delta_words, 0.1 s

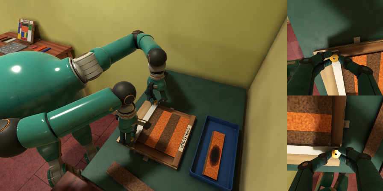R -73 548 352, -1 100 -1, -37 -1 -93, 14, tips 0 -16 145, 12 15 146, -12 15 147. L 35 548 553, -1 100 0, 75 1 -66, 14, tips 0 16 145, 12 -15 146, -12 -15 146. Base. Camera 585, -3 68 74, 100 5 0

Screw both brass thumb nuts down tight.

R right 1 up 1 near 1 cw 20 close 14t500502499i500499499m500498499 L cw 20 close 14t500498499i500502499m500502499
